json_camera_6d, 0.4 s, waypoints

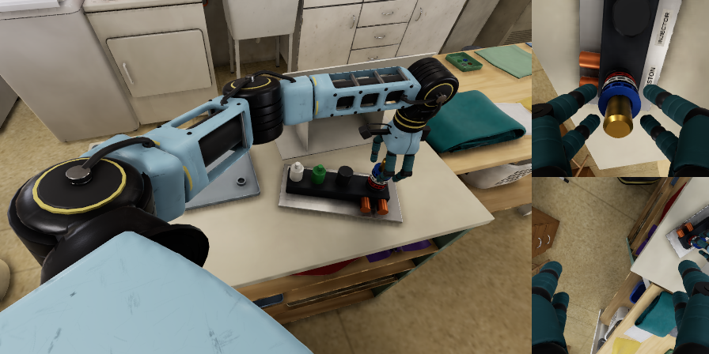R 475 -38 166, 0 62 79, -69 -57 44, 112, tips 19 -66 131, 19 66 131, -19 66 131, -19 -66 131. L 286 -24 616, 3 62 78, 2 -78 62, 45, tips 18 30 131, 19 -31 131, -19 -30 131, -19 30 131. Base. Head 46 52. Camera 597, 0 -61 -79
{"right": {"position": [0.475, -0.038, 0.166], "rotation": [-0.721, 0.547, -0.425, -0.693, -0.568, 0.444], "gripper": 0.112, "thumb": [0.019, -0.066, 0.131], "index": [0.019, 0.066, 0.131], "middle": [-0.019, 0.066, 0.131], "ring": [-0.019, -0.066, 0.131]}, "left": {"position": [0.286, -0.024, 0.616], "rotation": [-0.999, -0.004, 0.035, 0.025, -0.785, 0.620], "gripper": 0.045, "thumb": [0.018, 0.030, 0.131], "index": [0.019, -0.031, 0.131], "middle": [-0.019, -0.030, 0.131], "ring": [-0.019, 0.030, 0.131]}, "base": [0.000, 0.000, 0.000], "head": [0.806, 0.907]}

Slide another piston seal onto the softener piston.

{"right": {"position": [0.476, -0.038, 0.165], "rotation": [-0.721, 0.547, -0.425, -0.693, -0.568, 0.444], "gripper": 0.112, "thumb": [0.019, -0.066, 0.131], "index": [0.019, 0.066, 0.131], "middle": [-0.019, 0.066, 0.131], "ring": [-0.019, -0.066, 0.131]}, "left": {"position": [0.224, -0.057, 0.580], "rotation": [-0.990, -0.098, 0.105, 0.142, -0.777, 0.613], "gripper": 0.046, "thumb": [0.019, 0.031, 0.131], "index": [0.019, -0.031, 0.131], "middle": [-0.019, -0.031, 0.131], "ring": [-0.019, 0.031, 0.131]}, "base": [0.000, 0.000, 0.000], "head": [0.804, 0.907]}
